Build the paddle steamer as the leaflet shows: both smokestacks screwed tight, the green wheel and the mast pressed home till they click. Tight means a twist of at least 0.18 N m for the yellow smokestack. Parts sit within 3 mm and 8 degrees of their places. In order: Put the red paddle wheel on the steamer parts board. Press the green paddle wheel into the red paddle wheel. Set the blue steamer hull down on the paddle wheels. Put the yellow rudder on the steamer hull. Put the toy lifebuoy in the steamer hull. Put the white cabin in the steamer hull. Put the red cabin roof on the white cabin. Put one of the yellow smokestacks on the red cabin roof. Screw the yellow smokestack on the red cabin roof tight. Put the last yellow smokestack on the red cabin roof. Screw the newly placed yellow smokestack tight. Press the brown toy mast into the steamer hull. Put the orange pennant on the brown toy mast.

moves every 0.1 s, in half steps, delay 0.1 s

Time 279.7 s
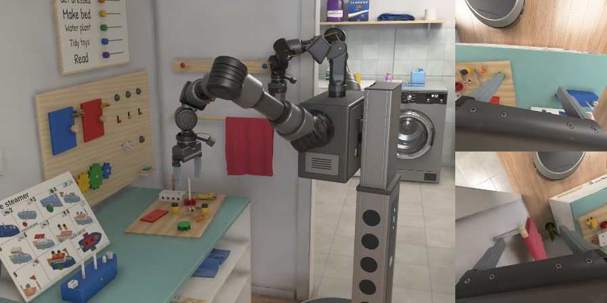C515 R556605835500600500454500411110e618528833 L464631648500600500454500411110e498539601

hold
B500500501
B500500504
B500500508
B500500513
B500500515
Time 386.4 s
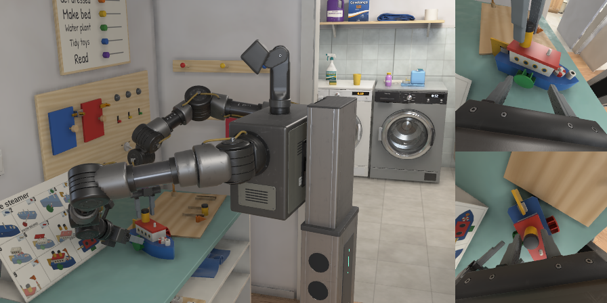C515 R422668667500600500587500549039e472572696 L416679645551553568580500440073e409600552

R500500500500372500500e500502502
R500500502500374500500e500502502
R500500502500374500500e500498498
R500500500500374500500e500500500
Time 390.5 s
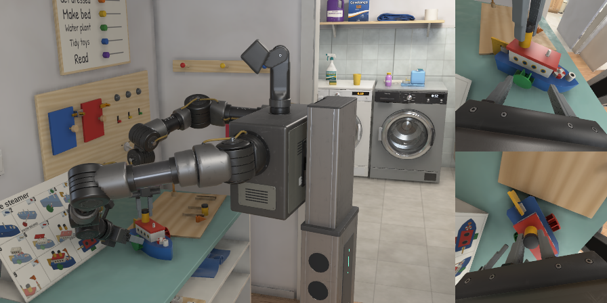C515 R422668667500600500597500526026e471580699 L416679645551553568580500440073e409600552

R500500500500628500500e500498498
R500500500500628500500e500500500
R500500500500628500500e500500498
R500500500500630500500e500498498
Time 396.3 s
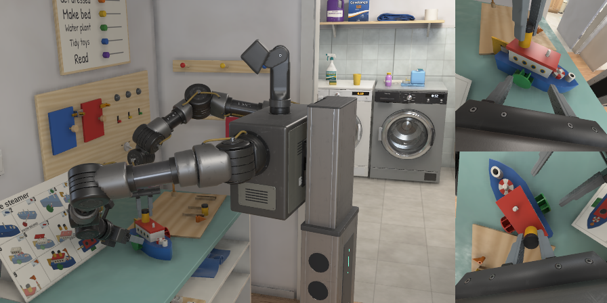C515 R422668667500600500405500467026e472570694 L416679645551553568580500440073e410600552

R500500500500628500500
R502500500500628500500
R502500500500626500500
R502500500500626500500e499522508
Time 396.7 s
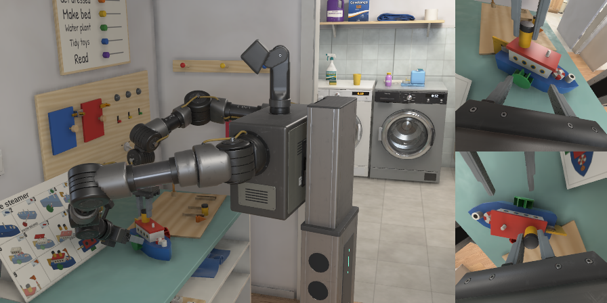C515 R422668667500600500419500559026e471576697 L416679645551553568580500440073e410600552

R500500500500626500500e500506504
R500500500500626500500e500502502
R500500500500628500500e500502502
R500500500500628500500e500502502
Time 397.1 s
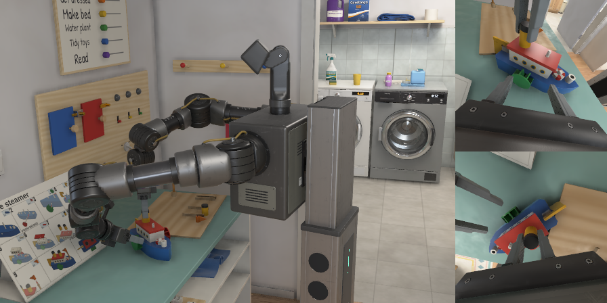C515 R422668667500600500489500599026e471579698 L416679645551553568580500440073e409600552

R500500500500628500500e500502502
R500500500500628500500e500502502
R500500500500628500500e500500502
R500500498500628500500e500498498
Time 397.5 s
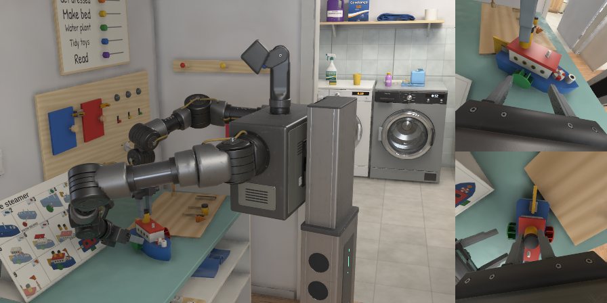C515 R422668667500600500568500573026e471580699 L416679645551553568580500440073e410600552

R500500498500626500500e500500500
R500500498500628500500e500502500
R500500500500628500500e500500500
R500500500500628500500e500498498
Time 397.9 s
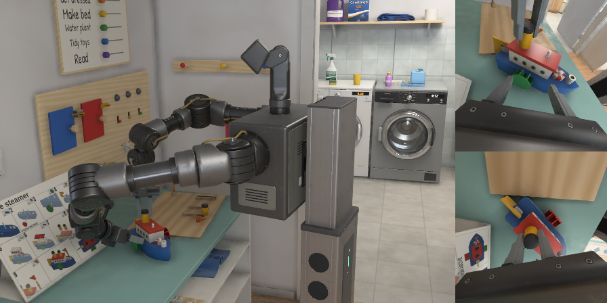C515 R422668667500600500600500508026e471580699 L416679645551553568580500440073e409600552

R500500500500628500500e500498500
R500500500500628500500e500500500
R500500502500626500500e500500500
R500500502500626500500e500500500
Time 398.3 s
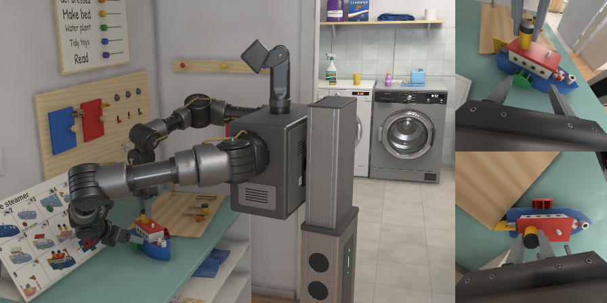C515 R422668667500600500572500430026e471579699 L416679645551553568580500440073e410600552

R500500502500628500500e500502500
R500500500500620500500
R502500500500580500500
R500500500500536500500
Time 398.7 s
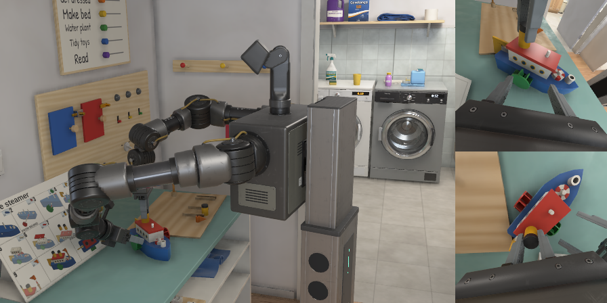C515 R422668667500600500489500401026e471580699 L416679645551553568580500440073e410600552

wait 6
R500502500
hold
hold
R500502500500500500513
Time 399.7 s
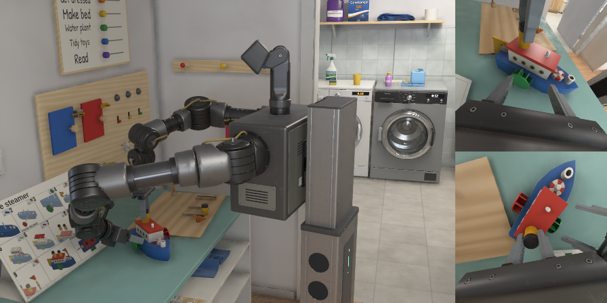C515 R422668667500600500481500402026e471581699 L416679645551553568580500440073e409600552

hold
hold
hold
hold
R502498500
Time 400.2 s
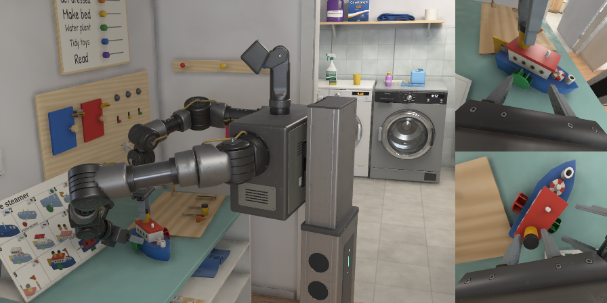C515 R422669667500600500481500402039e471582699 L416679645551553568580500440073e409600552

R502498500500476500500
R500498500500434500500
R500500500500396500500e501470490
R500500500500380500500
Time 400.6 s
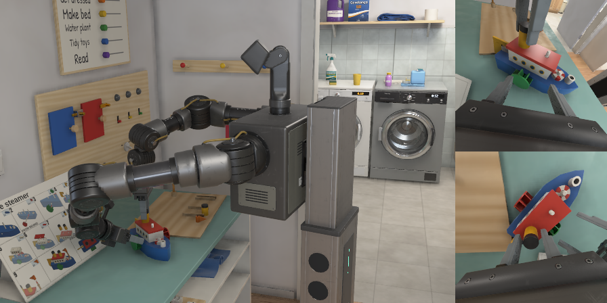C515 R422668667500600500507500400039e471581699 L416679645551553568580500440073e410600552

R500500502500378500500
R500500500500378500500
R502500500500380500500
R502498500500380500500
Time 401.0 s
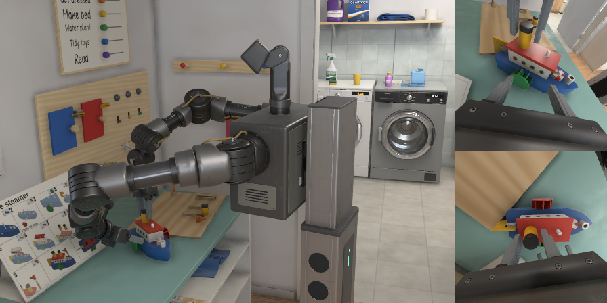C515 R422669667500600500578500437039e471575697 L416679645551553568580500440073e410600552

R502498500500380500500e502488496
R500498500500380500500e500502502
R500500500500382500500e500504504
R498500502500380500500e500500500
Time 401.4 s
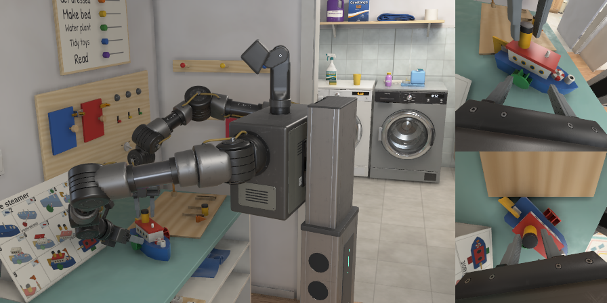C515 R422668666500600500600500502039e472572696 L416679645551553568580500440073e410600552

R500500500500378500500e500502500
R500500500500378500500e500502502
R500500500500378500500e500504502
R500500502500380500500e500502502
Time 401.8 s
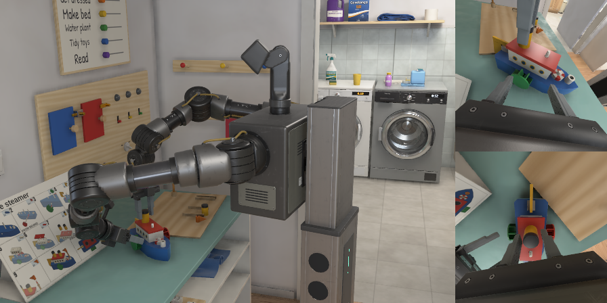C515 R422668666500600500568500574039e472573696 L416679645551553568580500440073e409600552

R500500500500380500500
R502500500500380500500e500498498
R502498500500402500460
R500500500500446500500
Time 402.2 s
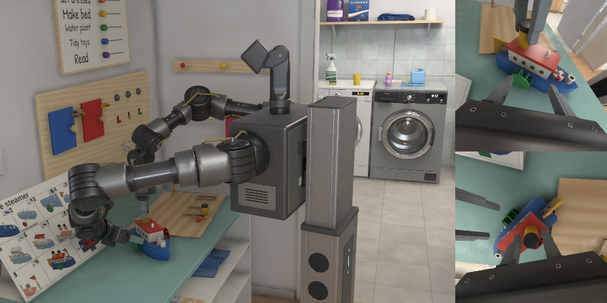C515 R422668667500600500485500599039e472572695 L416679645551553568580500440073e410600552

hold
hold
hold
hold
hold
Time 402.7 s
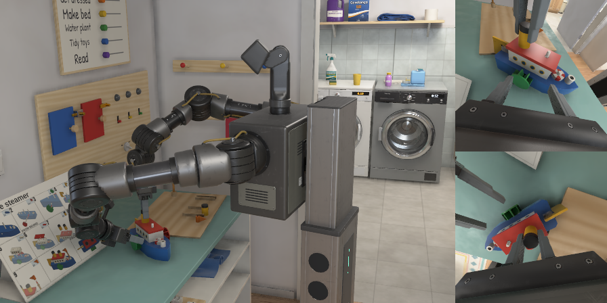C515 R422668667500600500470500596026e472572695 L416679645551553568580500440073e410600552

hold
R500500500500546500500
R500500500500594500500
R500500500500624500500
R500500500500628500500
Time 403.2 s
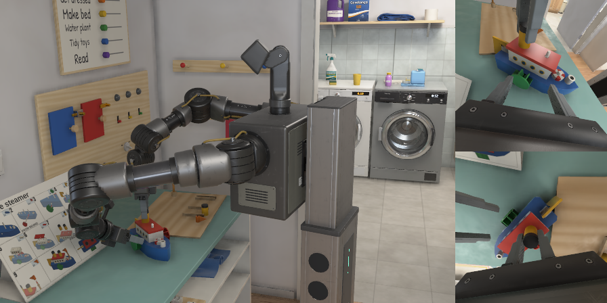C515 R422668667500600500498500600026e471574696 L416679645551553568580500440073e409600552

R502500500500628500500
R502500500500628500500e499520508
R500500500500628500500e501506506
R500500500500624500500e500502502
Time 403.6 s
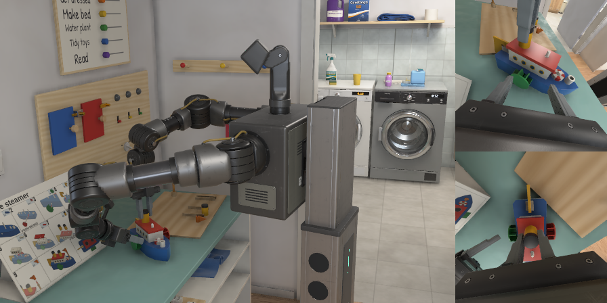C515 R422668667500600500580500560026e471580698 L415679645551553568580500440073e409600552

R500500500500602500500
R500500500500578500500e500498500
R500500502500562500500
R502500502500556500500e500494498
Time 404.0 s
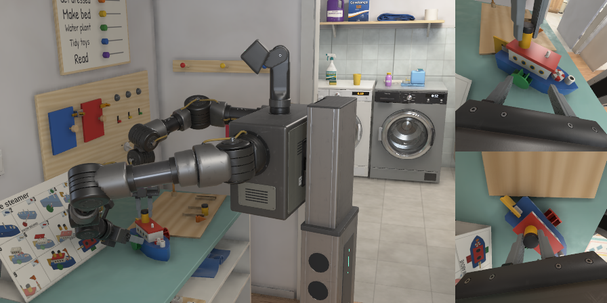C515 R422669667500600500600500500026e471580699 L416679645551553568580500440073e410600552

R502500502500556500500e500498498
R502500500500556500500
R502500500502558500500e500502498
R500500502500558500500e500498496
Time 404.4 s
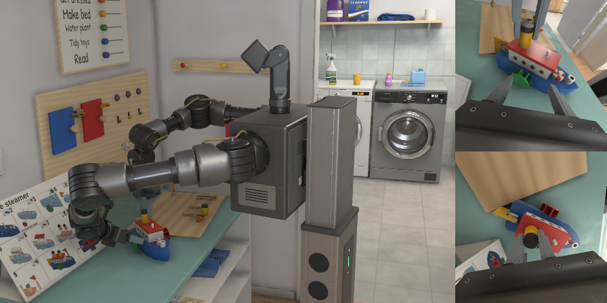C515 R422669667500600499593500462026e471580699 L416679645551553568580500440073e410600552

R500500502500558500500
R500500502500556500500
R502500502500556500500e500498498
R502500500502558500500
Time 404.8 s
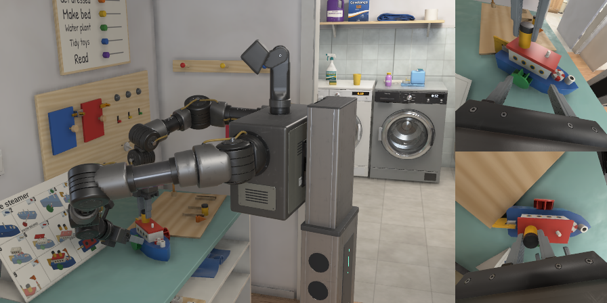C515 R422669667500600499572500430026e471581699 L416679645551553568580500440073e409600552

R502500500502558500500e500496496
R502500502502556500500e500496496
R500500504500542500500
R500500500500494500500
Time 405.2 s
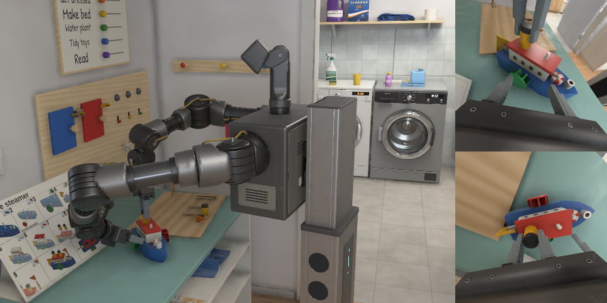C515 R422669666500600500542500409026e471580699 L416679644551553568580500440073e410600552

hold
R500500500
hold
hold
R500500500500514500500
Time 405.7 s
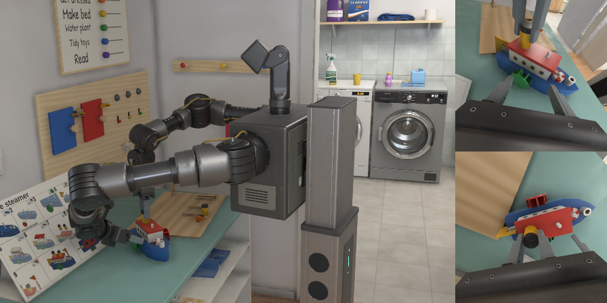C515 R422669666500600500547500412026e471579698 L416679645551553568580500440073e409600552

R500500500500528500500
R500500500500526500500
hold
R502500504500504500500
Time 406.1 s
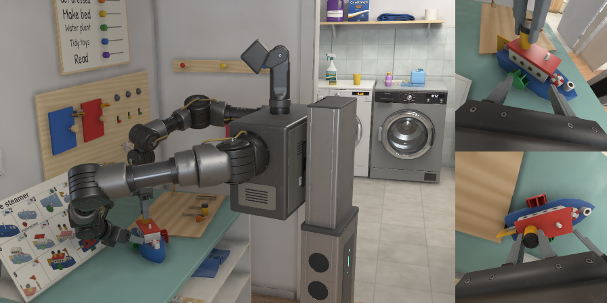C515 R422668666499600500536500407026e471580698 L416679645551553568580500440073e410600552

R500500500500500500500
R500500500
hold
hold
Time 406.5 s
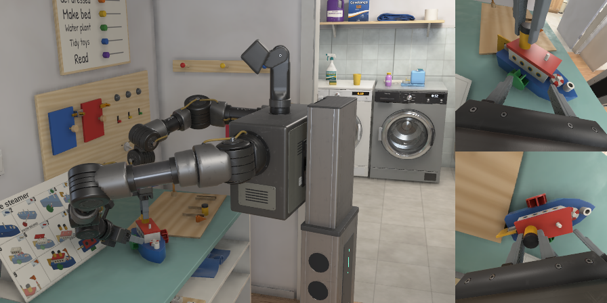C515 R422669666499600500536500407026e471580698 L416679645551553568580500440073e409600552

hold
R502500502500500500515
hold
hold
hold
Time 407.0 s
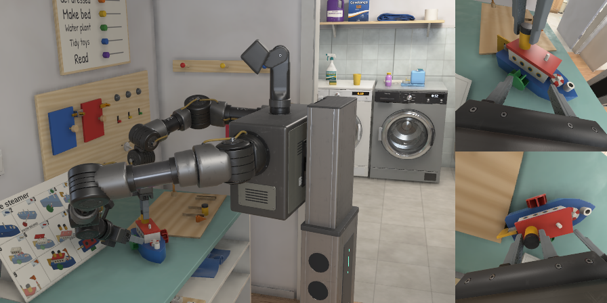C515 R422669666499600500536500407039e471580699 L416679645551553568580500440073e409600552

hold
hold
R502464502e504464500
R507434509e511438511
R527438536500496502500e521438550
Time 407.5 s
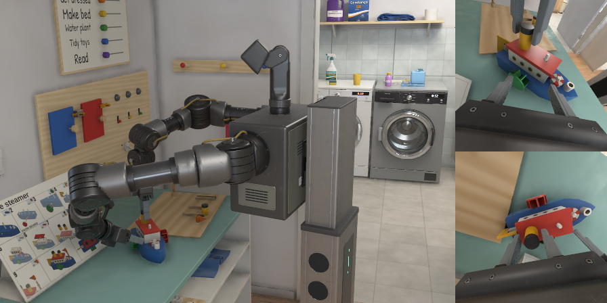C515 R422668666500600500536500407041e471579699 L416679645551553568580500440073e409600552

R552476563500494500503
R566508584500492498500
R569520590500492498500
R570524586500492500500
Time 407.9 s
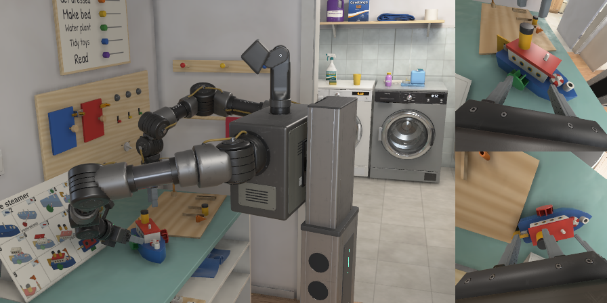C515 R430660676499600500539500408044e476571712 L416679645551553568580500440073e410600552

R570522584500492500500e549504598
R572524586500492498500e553504591
R570524588500492498500e556506587
R568524586500494498500e558508581
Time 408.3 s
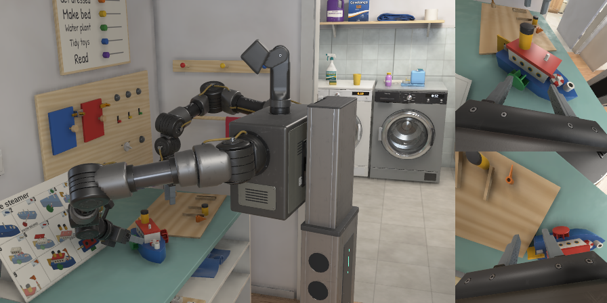C515 R444665693499600500544500410044e485572732 L416679644551553568580500440073e409600552

R566522582500494500500e561508577
R562520579500494500500e563508570
R561520577500492500500e562508562
R559520573500492498500
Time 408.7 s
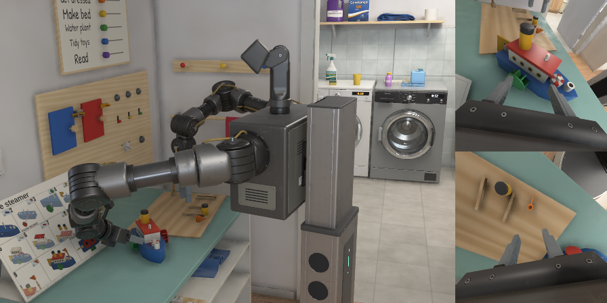C515 R456669709499600500548500412044e497574747 L416679645551553568580500440073e409600552

R559520571500494498500
R557520571502494500500
R554518565502494500500
R536512545
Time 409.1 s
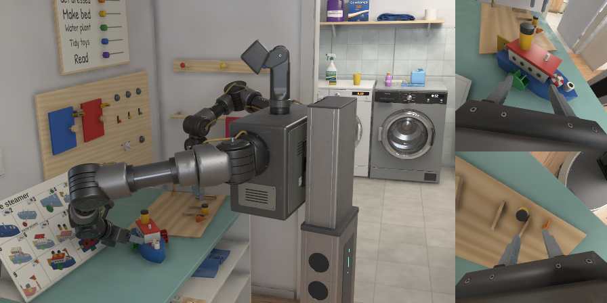C515 R467673723500600500552500415044e509576758 L416679645551553568580500440073e409600552

R516504519
hold
hold
R500500500
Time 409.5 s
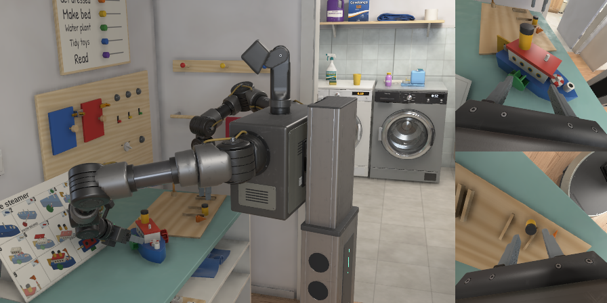C515 R472675729500600500554500416044e515577762 L416679645551553568580500440073e409600552

R500512502
R500534502
R498552500
R498558498e488534497
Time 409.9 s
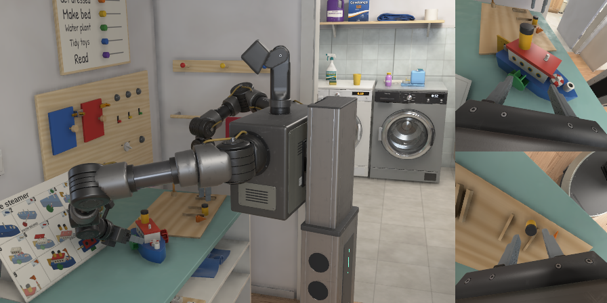C515 R472677729500600500554500416044e514579762 L416679645551553568580500440073e409600552

R500552498
R500538500500498500500
R500522500
hold
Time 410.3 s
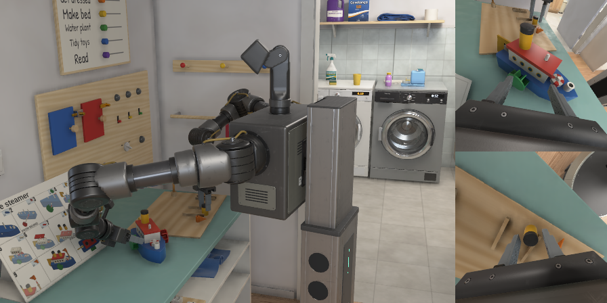C515 R472686729500600500554500416044e512585761 L416679645551553568580500440073e409600552

hold
hold
R502500500500500500460
R500500500500500500460
R500502500500500500460
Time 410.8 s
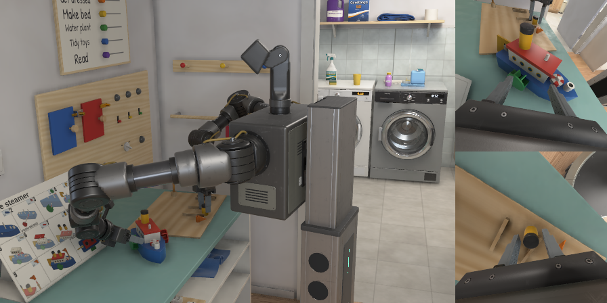C515 R472688729500600500554500416044e512586761 L416679645551553568580500440073e409600552

R500500500500500500460
hold
hold
hold
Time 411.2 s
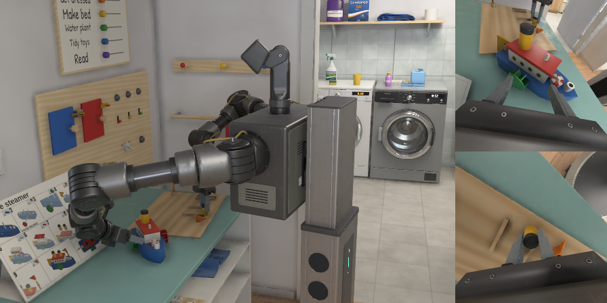C515 R472688729500600500554500416026e512586761 L416679645551553568580500440073e409600552

hold
R500464496500496500500
R497432492500488500500
R488420483500466500500
R485440471500446500500e482446480
R479456464500434500500e471456473
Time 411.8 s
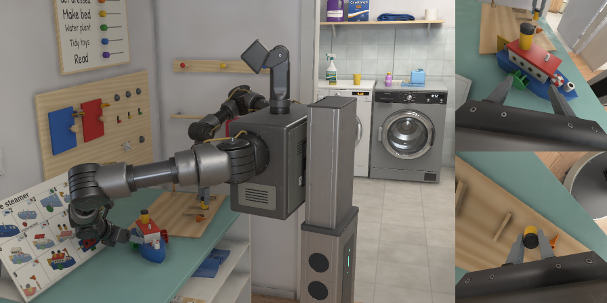C515 R471680728500600500559500419026e512579761 L416679645551553568580500440073e409600552

R478464462500430500500
R478466462500430500500
R481468464500432500500
R479466464500430500500
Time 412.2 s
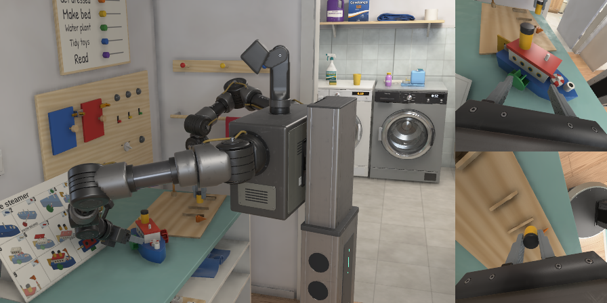C515 R467671721500600500590500456026e507572756 L415679645551553568580500440073e410600552

R479466464500430500500
R479468464500432500500e477466470
R481468464500432500500e477466466
R479470464500430500500e477466466
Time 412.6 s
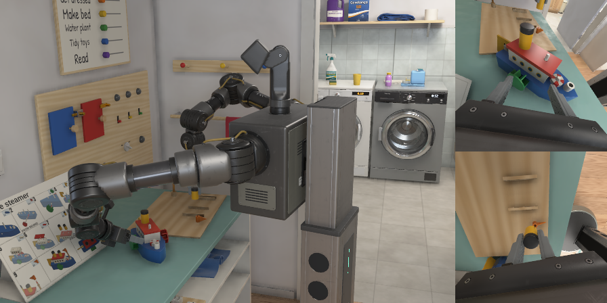C515 R464665714500600500600500496026e503566750 L416679645551553568580500440073e409600552

R478474462500430500500
R476478460500432500500
R476484458500432500500
R476488458500432500500
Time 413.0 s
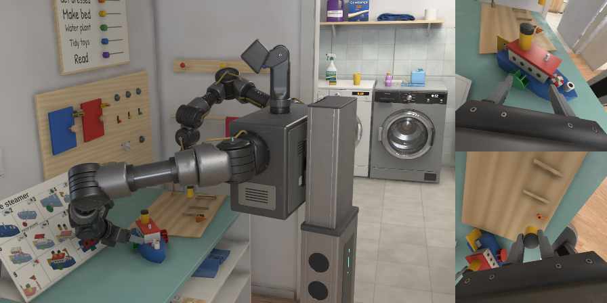C515 R459659706500600500589500546026e498561744 L416679645551553568580500440073e410600552

R476492456500430500500
R476496454500430500500e472486456
R474498454500430500500e471486452
R474500454500432500500e474488454
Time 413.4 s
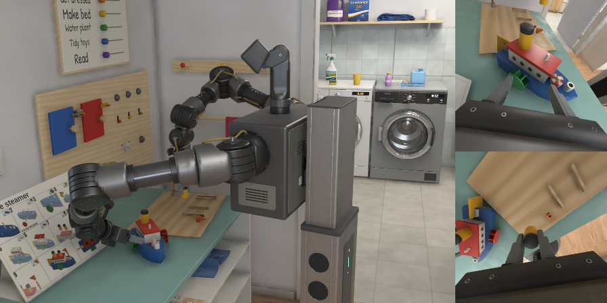C515 R454658698500600500558500582026e492558736 L416679645551553568580500440073e410600552

R474500454500432500500e474492454
R474500454498432502500e476492454
R474498454500430502500e476492454
R476498456500432500500e477492452
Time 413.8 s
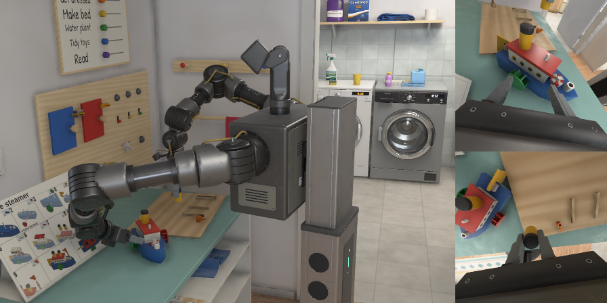C515 R449658689500600500515500599026e487556726 L416679645551553568580500440073e409600552

R476500454500432500500
R474500454500430500500
R473500452500430500500
R474500454500430500500
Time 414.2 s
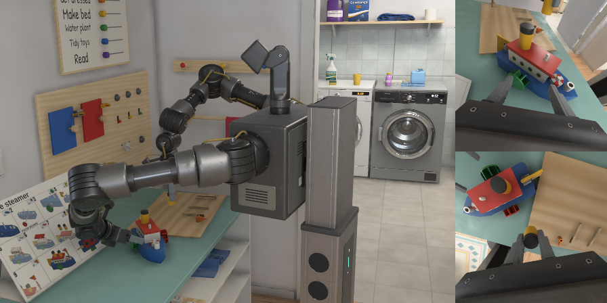C515 R444658680500600500470500595026e483555717 L416679645551553568580500440073e410600552

R474500454498432502500
R474498454498430502500
R474498454500430500500
R474498454500430500500e483506449
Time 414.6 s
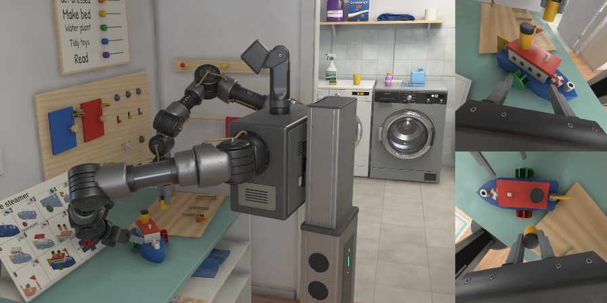C515 R439658671499600499430500571026e479554707 L416679645551553568580500440073e410600552

R473500452500430500500e484516459
R474500454500432502500e484520461
R474500454500432502500e486518457
R474500454500430500500e486520455
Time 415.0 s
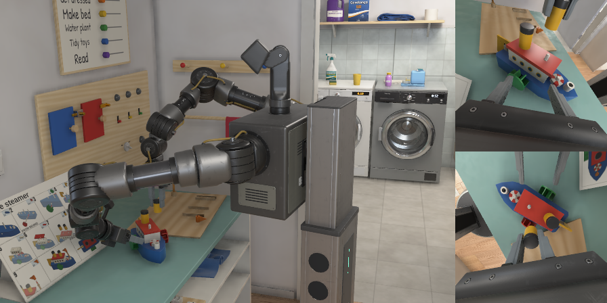C515 R434658662500600500405500532026e476556698 L416679645551553568580500440073e410600552

R476504456500432500500e484528459
R483522465500448500500e485534467
R488538479500468500500e486540479
R495534490500484500500e491530491
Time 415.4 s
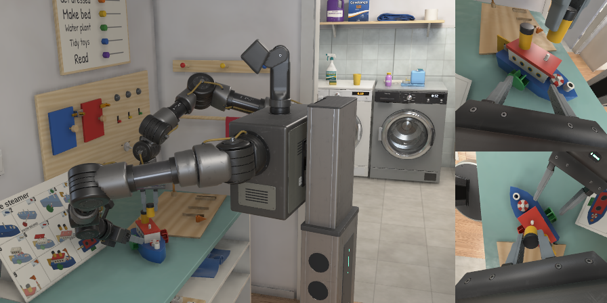C515 R429659654500600499401500490026e474561690 L416679644551553568580500440073e409600552

Re496516498
hold
hold
hold
